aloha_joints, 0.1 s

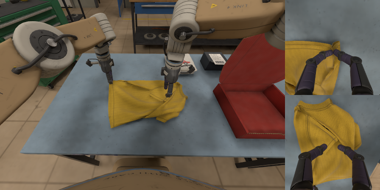R joints 114 4 -114 79 -72 25 -15, 439 -116 87, 0 -1 -100, -100 1 0, 28, tips 0 -23 146, 0 22 146. L joints 102 -11 -144 28 -65 53 -34, 543 175 50, 0 0 -100, 99 17 0, 0, tips 0 10 144, 0 -6 143. Torso joints 422. Base. Head 0 52. Camera 106 0 484, 61 0 -79, 0 -100 0
[1.775, -0.188, -2.520, 0.487, -1.142, 0.918, -0.589, 0.00, 0.000, 0.010, 0.144, 0.000, -0.006, 0.143, 1.996, 0.065, -1.993, 1.386, -1.258, 0.434, -0.255, 0.22, 0.000, -0.023, 0.146, 0.000, 0.022, 0.146, 0.422, 0.000, 0.000, 0.000, -0.001, 0.907]

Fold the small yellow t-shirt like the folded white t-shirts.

[1.787, -0.193, -2.534, 0.489, -1.139, 0.937, -0.582, 0.00, 0.000, -0.010, 0.134, 0.000, 0.020, 0.128, 1.996, 0.065, -1.993, 1.387, -1.258, 0.434, -0.255, 0.22, 0.000, -0.023, 0.146, 0.000, 0.022, 0.146, 0.422, 0.000, 0.000, 0.000, -0.001, 0.907]
